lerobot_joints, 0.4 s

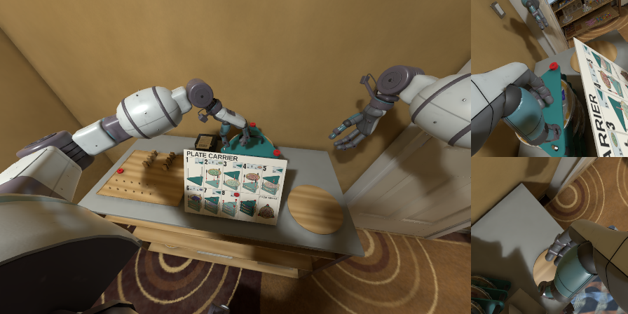R joints 93 40 -81 79 93 -94 102, 748 -171 289, -34 63 -70, 30 -63 -71, 44, tips 22 26 153, 30 90 154, 6 90 154. L joints 58 60 -46 114 83 -67 -13, 605 229 260, 0 -1 -100, -55 84 -1, 45, tips 22 -25 153, 30 -91 155, 6 -91 154. Torso joints 557. Base. Head 22 46. Camera 119 30 709, 65 26 -72, 37 -93 0
{"right_j1.pos": 93.0, "right_j2.pos": 39.9, "right_j3.pos": -80.6, "right_j4.pos": 78.8, "right_j5.pos": 92.7, "right_j6.pos": -93.9, "right_j7.pos": 101.9, "right_grip.pos": 37, "right_thumb_x.pos": 21.7, "right_thumb_y.pos": 25.6, "right_thumb_z.pos": 153.0, "right_index_x.pos": 30.3, "right_index_y.pos": 89.8, "right_index_z.pos": 154.5, "right_middle_x.pos": 5.8, "right_middle_y.pos": 90.2, "right_middle_z.pos": 154.2, "left_j1.pos": 58.4, "left_j2.pos": 60.5, "left_j3.pos": -46.1, "left_j4.pos": 113.9, "left_j5.pos": 83.4, "left_j6.pos": -66.7, "left_j7.pos": -13.4, "left_grip.pos": 38, "left_thumb_x.pos": 21.7, "left_thumb_y.pos": -25.5, "left_thumb_z.pos": 153.0, "left_index_x.pos": 29.9, "left_index_y.pos": -90.7, "left_index_z.pos": 155.0, "left_middle_x.pos": 5.8, "left_middle_y.pos": -90.7, "left_middle_z.pos": 154.4, "t1.pos": 556.8, "forward.pos": 0.0, "left.pos": 0.0, "turn_left.pos": 0.0, "pan.pos": 22.0, "tilt.pos": 45.7}

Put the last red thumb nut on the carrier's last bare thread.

{"right_j1.pos": 93.1, "right_j2.pos": 39.9, "right_j3.pos": -80.6, "right_j4.pos": 78.9, "right_j5.pos": 92.7, "right_j6.pos": -93.9, "right_j7.pos": 101.9, "right_grip.pos": 37, "right_thumb_x.pos": 21.5, "right_thumb_y.pos": 25.7, "right_thumb_z.pos": 153.0, "right_index_x.pos": 30.3, "right_index_y.pos": 89.7, "right_index_z.pos": 154.5, "right_middle_x.pos": 5.9, "right_middle_y.pos": 91.1, "right_middle_z.pos": 154.2, "left_j1.pos": 52.0, "left_j2.pos": 71.7, "left_j3.pos": -41.7, "left_j4.pos": 113.9, "left_j5.pos": 92.5, "left_j6.pos": -62.5, "left_j7.pos": -22.4, "left_grip.pos": 38, "left_thumb_x.pos": 21.7, "left_thumb_y.pos": -25.6, "left_thumb_z.pos": 153.0, "left_index_x.pos": 29.9, "left_index_y.pos": -90.6, "left_index_z.pos": 155.0, "left_middle_x.pos": 5.9, "left_middle_y.pos": -90.6, "left_middle_z.pos": 154.4, "t1.pos": 556.8, "forward.pos": -0.1, "left.pos": 0.0, "turn_left.pos": 0.0, "pan.pos": 22.0, "tilt.pos": 45.7}
